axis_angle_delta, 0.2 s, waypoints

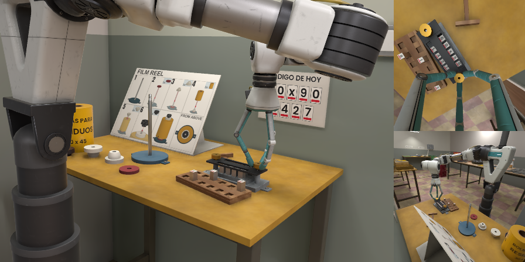R 469 -242 866, 1 1 -100, 51 -86 0, 21, tips 0 -16 199, 14 8 198, -16 9 199. Base. Camera -329 -737 1162, 73 65 -23, 67 -74 3

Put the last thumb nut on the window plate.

position: 0.1 -0.1 0.0; rotation: 0.00 0.00 -1.00 38.0; gripper: 0.6; thumb: 0.0 0.9 -0.3; index: -1.3 -0.6 -0.5; middle: 1.4 -0.8 -0.5
base: 0.0 0.0 0.0
